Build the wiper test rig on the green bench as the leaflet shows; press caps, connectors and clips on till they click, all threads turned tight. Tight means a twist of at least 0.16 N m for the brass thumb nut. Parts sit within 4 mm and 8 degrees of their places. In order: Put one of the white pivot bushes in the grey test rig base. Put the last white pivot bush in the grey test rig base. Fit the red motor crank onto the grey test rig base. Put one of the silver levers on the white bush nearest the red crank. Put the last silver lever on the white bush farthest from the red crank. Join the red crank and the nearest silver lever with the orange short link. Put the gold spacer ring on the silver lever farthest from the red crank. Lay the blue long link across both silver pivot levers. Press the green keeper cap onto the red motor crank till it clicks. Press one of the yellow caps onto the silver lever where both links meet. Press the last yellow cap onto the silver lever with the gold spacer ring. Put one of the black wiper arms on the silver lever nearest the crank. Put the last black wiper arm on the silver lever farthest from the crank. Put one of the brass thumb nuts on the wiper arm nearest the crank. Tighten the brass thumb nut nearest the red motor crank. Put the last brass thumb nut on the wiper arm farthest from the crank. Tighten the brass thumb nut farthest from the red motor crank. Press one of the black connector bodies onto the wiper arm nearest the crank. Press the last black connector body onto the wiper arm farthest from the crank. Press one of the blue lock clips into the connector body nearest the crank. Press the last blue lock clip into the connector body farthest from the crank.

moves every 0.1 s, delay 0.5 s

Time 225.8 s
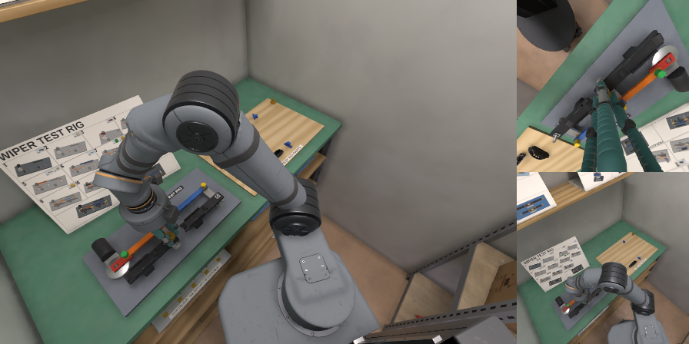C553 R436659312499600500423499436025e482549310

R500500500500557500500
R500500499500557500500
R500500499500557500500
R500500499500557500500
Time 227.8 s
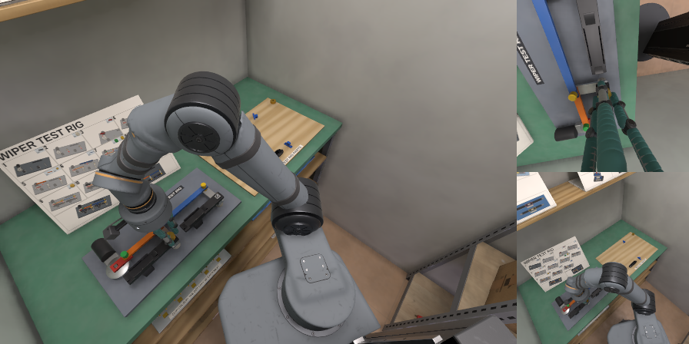C553 R436659312499600500596501471026e483549310

R500500499501534500500
R499500499500531500500
R499500500500528500500
R500499500500526500500
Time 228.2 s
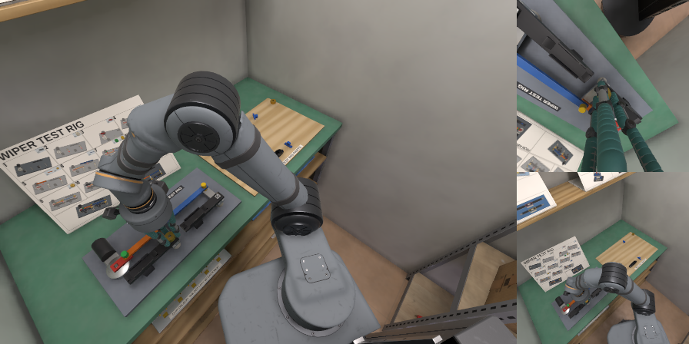C553 R436659312500600500571500430026e483549310

R501499500500522500500
R501499499499514500500
R500499499499507500500
hold
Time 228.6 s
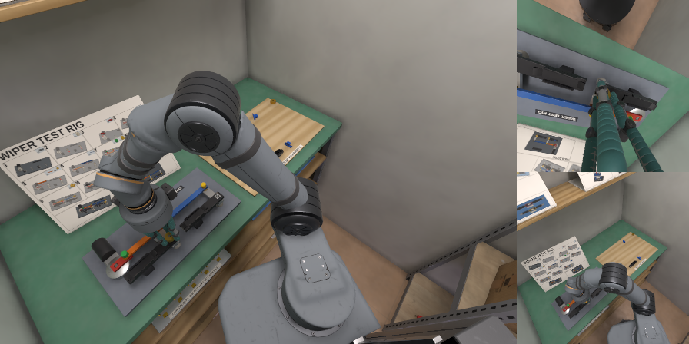C553 R436659312499600500536500407026e483549310

hold
R500499499500501500511
hold
hold
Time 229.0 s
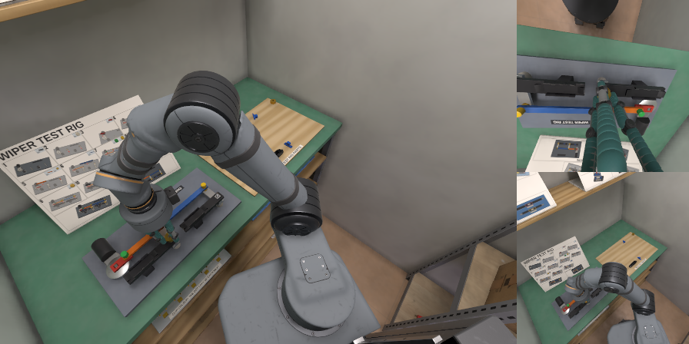C553 R436659312499600500513500401025e483549310

hold
hold
hold
hold
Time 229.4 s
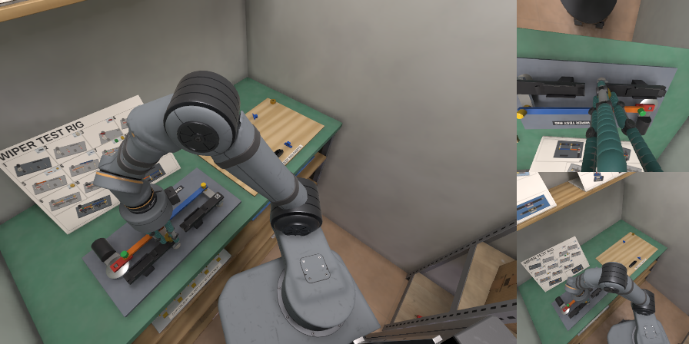C553 R436659312499600500512500401027e483549310

hold
R500493500
R501484503500499500500
R505478512503495499500
R511479523505491498510
R517488537507488498500
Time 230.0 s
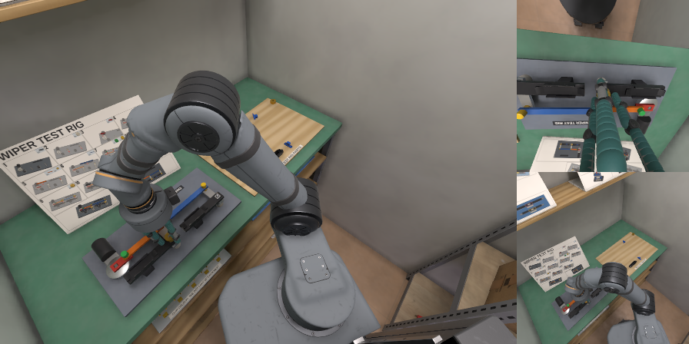C553 R436659312499600500512500401036e483549310

R522498548509486497500
R523503552509485496500
R523504553509485495500
R524504552509486495500
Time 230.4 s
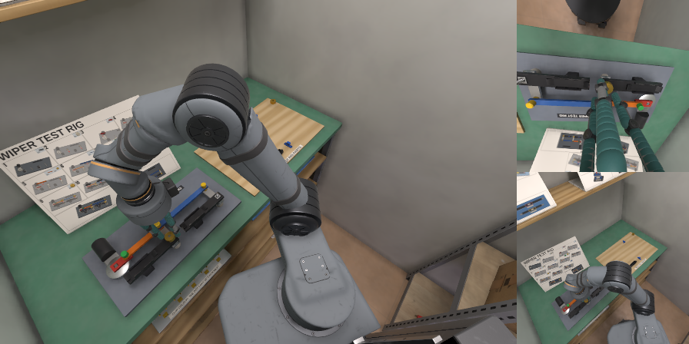C553 R438651317500600504519503402037e488546311

R524504552509486495500
R524503552509486494500
R524503552509486493500
R525504553509486493500
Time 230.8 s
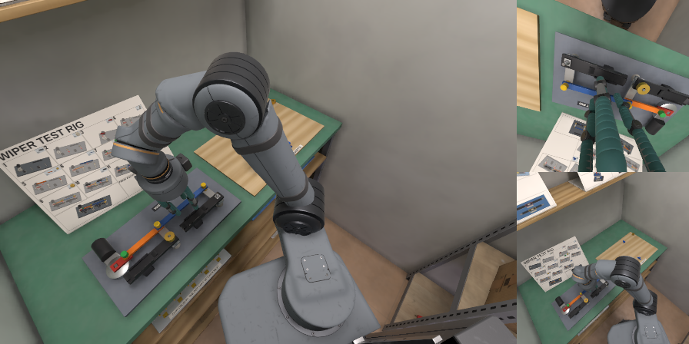C553 R447651336503599515537513408046e492545314

R525504553509486493500
R525503553509486492500
R524503552509486492500
R524503552508487491500
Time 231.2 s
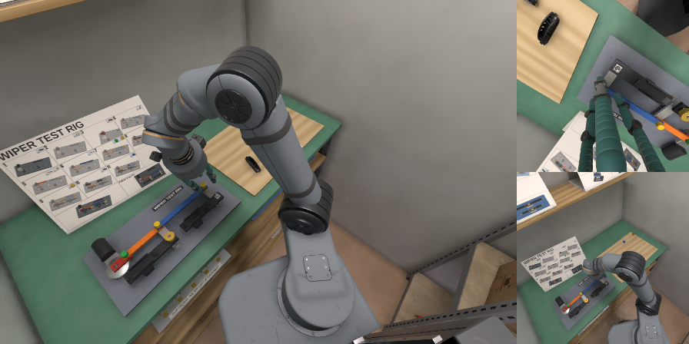C553 R458652359506596528557520420046e496546320

R524503552508487491500
R524503553508487491500
R524502553508487490500
R524502553508487489500
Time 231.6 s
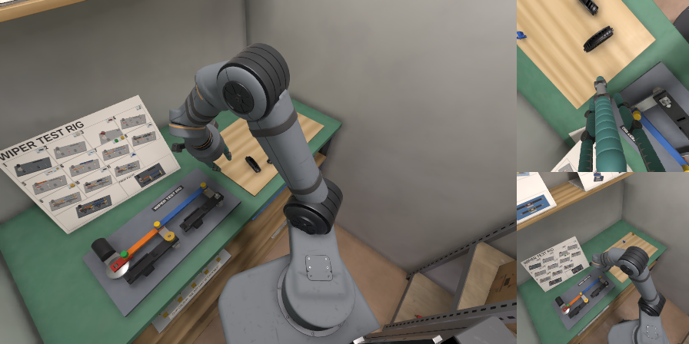C553 R470654385510590543577521439046e500549329

R524503552508488489500
R524503553508488489500
R524502553508488489500
R524502553508488489500
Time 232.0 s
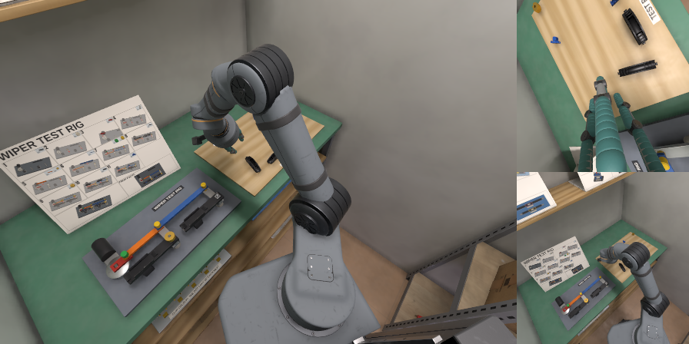C553 R480655405513584553588515455046e501552336

R524503552508489488500
R524503552508489488500
R523503552507489487500
R523502552507490487500
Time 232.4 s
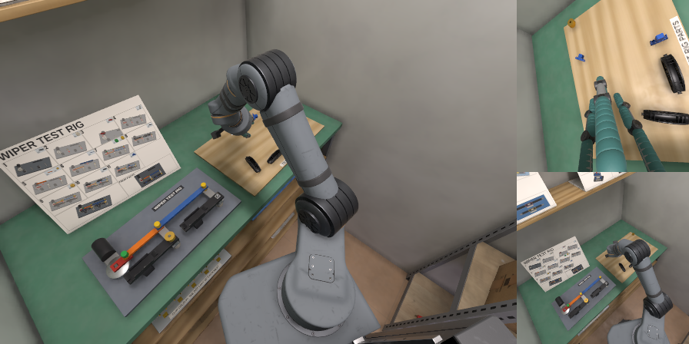C553 R491656428516575564596503472046e504558347

R522502552507491487500
R522503552507491486500
R521504550507491486500
R518507542507492489500
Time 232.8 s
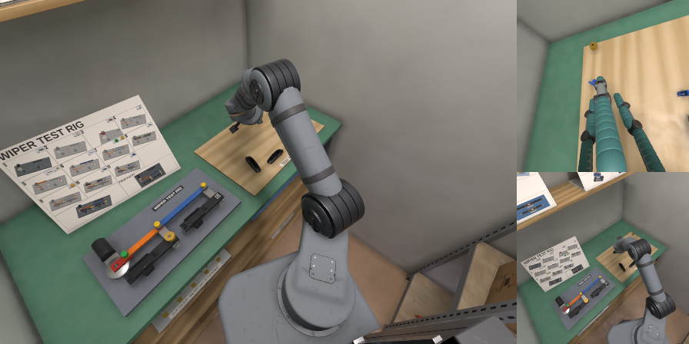C553 R502657451518565574598486488046e509568357

R514511532505494491500
R507513518503497495500
R500513507
R499509501501499500500
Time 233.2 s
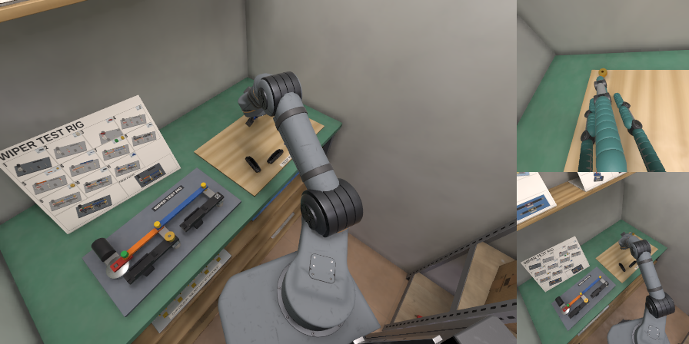C553 R514658476521553582593464499046e514584371

hold
hold
hold
hold
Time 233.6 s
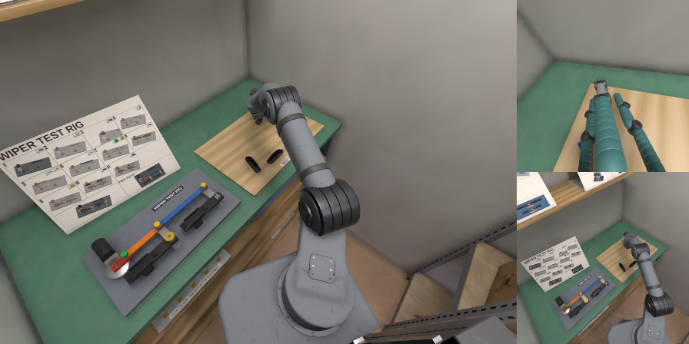C553 R518663484521547585590456502046e516593375

hold
hold
R501504507
R503509515
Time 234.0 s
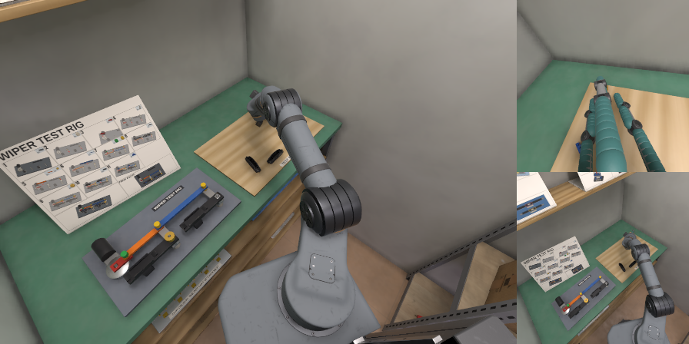C553 R518664485521547586590456502046e517596375

R504513521
R504513523
R504510520
R503507514
R502504508
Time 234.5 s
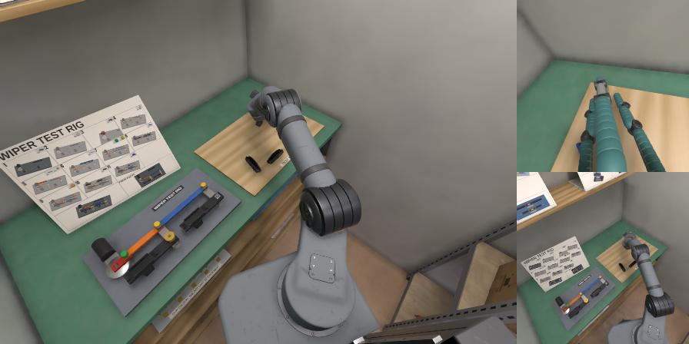C553 R518665486521547586590456503046e516597376

hold
hold
hold
hold
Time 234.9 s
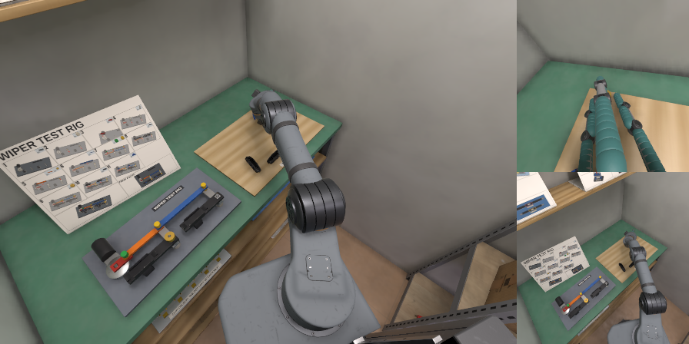C553 R520670495521547586590456503046e515608380

R500500501500500500490
R500500500500500500490
R500500500500500500460
R500500500500500500460
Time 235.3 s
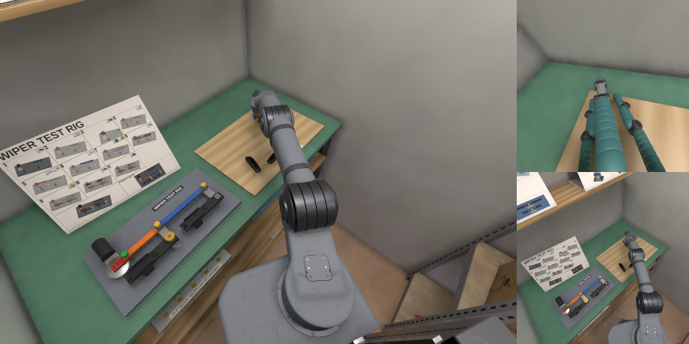C553 R520671497521547586590456503046e514611381

R500500500500500500466
hold
hold
hold
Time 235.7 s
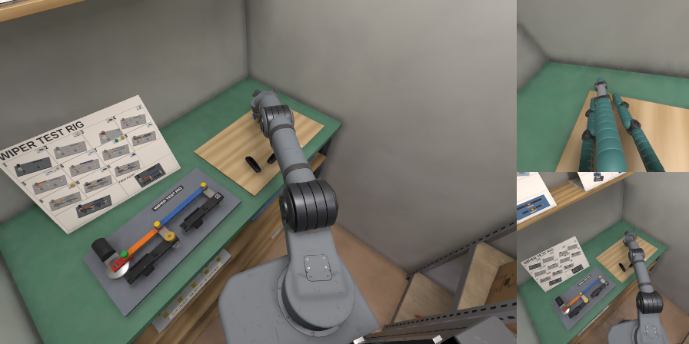C553 R520671497521547586590456503034e514611381

hold
hold
R500492500
R499485497
